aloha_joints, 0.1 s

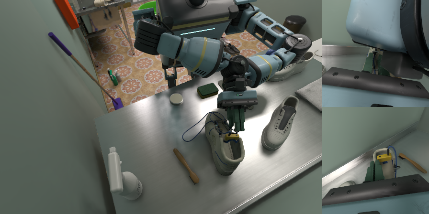R joints 140 4 -116 86 53 -73 -76, 668 -13 1074, 85 -16 -49, -18 -98 0, 2. L joints 109 24 -98 106 -9 -62 -75, 637 -5 1043, 94 -34 -7, -33 -93 13, 15. Torso joints 416. Base. Camera 886 -278 1560, -60 4 -80, 17 98 -8
[1.906, 0.427, -1.716, 1.849, -0.159, -1.086, -1.305, 0.14, 2.437, 0.069, -2.029, 1.500, 0.932, -1.281, -1.320, 0.02, 0.416, 0.000, 0.000, 0.000]

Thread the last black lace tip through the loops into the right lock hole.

[1.911, 0.428, -1.711, 1.853, -0.173, -1.091, -1.306, 0.14, 2.458, 0.060, -2.049, 1.490, 0.915, -1.273, -1.308, 0.00, 0.416, 0.000, 0.000, 0.000]
